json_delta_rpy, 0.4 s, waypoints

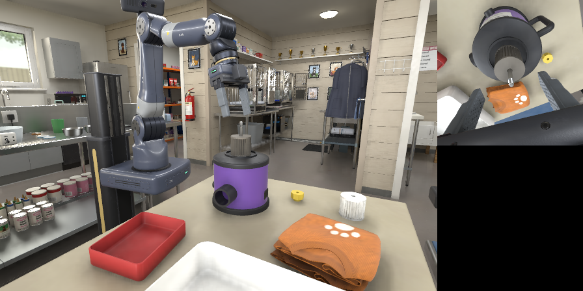R 494 -175 257, 25 -10 -96, 37 93 0, 78. Base. Camera 690 -787 299, -37 91 -21, 93 37 -1

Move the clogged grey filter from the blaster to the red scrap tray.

{"arm": {"position": {"x": 12.2, "y": -4.1, "z": -22.2}}, "base": {"forward": -0.1, "left": 0.0, "turn_left": 0.0}}
